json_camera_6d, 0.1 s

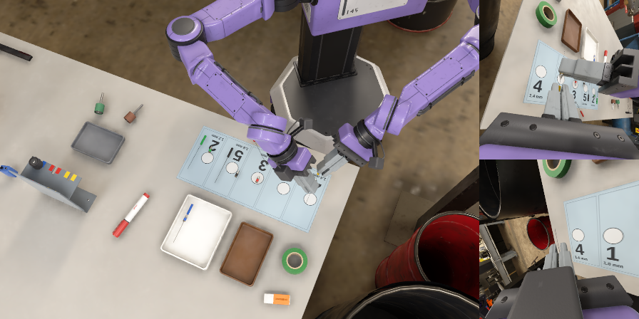R 171 64 1112, 54 63 56, -68 -6 73, 7. L 206 22 1121, -63 58 52, -78 -51 -37, 5. Camera 1152, -7 -37 -92
{"right": {"position": [0.171, 0.064, 1.112], "rotation": [-0.496, 0.774, -0.395, -0.680, -0.062, 0.731], "gripper": 0.007}, "left": {"position": [0.206, 0.022, 1.121], "rotation": [-0.051, 0.633, -0.773, -0.777, -0.511, -0.367], "gripper": 0.005}}

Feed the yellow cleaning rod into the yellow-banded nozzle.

{"right": {"position": [0.171, 0.064, 1.112], "rotation": [-0.495, 0.774, -0.395, -0.680, -0.062, 0.731], "gripper": 0.007}, "left": {"position": [0.203, 0.030, 1.119], "rotation": [-0.050, 0.631, -0.774, -0.777, -0.511, -0.367], "gripper": 0.020}}
